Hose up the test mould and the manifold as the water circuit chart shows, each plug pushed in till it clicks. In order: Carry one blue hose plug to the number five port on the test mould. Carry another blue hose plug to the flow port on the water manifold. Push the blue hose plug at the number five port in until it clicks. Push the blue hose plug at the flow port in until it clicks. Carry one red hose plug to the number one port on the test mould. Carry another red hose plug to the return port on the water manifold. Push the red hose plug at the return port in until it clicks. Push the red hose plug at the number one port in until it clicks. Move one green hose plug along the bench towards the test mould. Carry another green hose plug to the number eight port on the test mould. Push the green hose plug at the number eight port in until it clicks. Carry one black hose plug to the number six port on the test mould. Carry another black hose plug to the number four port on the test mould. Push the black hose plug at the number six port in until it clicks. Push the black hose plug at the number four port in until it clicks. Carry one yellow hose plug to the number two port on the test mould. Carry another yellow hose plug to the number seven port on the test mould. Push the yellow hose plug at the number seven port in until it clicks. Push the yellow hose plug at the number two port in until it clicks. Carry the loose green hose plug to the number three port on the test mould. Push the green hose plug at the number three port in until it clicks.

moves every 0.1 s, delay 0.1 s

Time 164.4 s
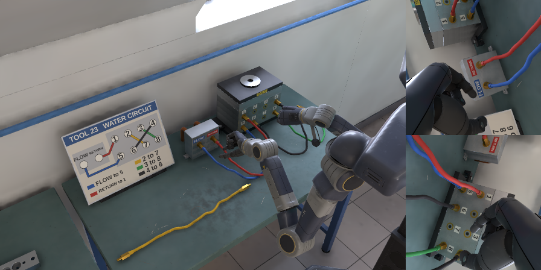C542 R591763569514558580401512508019t515523624i515571625m506543574r490540566l478539559e672771516 L521763518420558515474489404019t515477624i515429625m506457574r490459566l479461560e578771427

R496506477500518500500 L474506462500481500500
R496508477500518500500 L474508462499481501500
R495509476500519500500 L475509462499482501500
R495509476500519500500 L476509462500482500500e510502500
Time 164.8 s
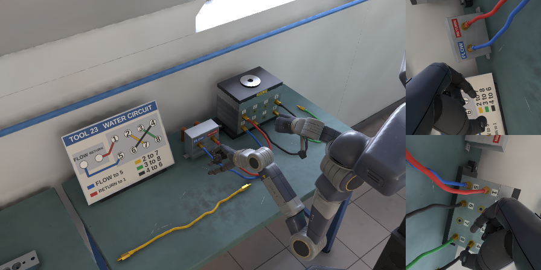C542 R589766560532558575406512531019t515523624i515571625m506543574r490540566l478539559e663769516 L511766503419558495498489401019t515477624i515429625m506457574r490459566l479461560e588773428

R496509477500518500500 L475509462500481500500
R496509477500518500500 L475510463500481500500
R496508477499518500500 L475508464500482500500
R496507478499517500500 L476507464500483501500
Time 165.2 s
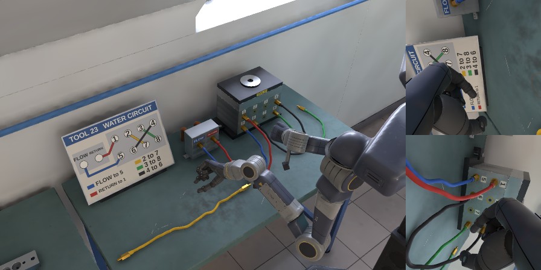C542 R587771548554557562420512559019t515523624i515571625m506543574r490540566l478539559e651764514 L498771483424558470529488405019t515477624i515429625m506457574r490459566l479461560e591774428

R496505479500516500500 L476505464499484501500
R497504479500515500500e480488481 L477503465499485500500
R498502483500512501500e485492475 L482500472500489500500
R499501488500508500500e491495477 L488499480500492501500
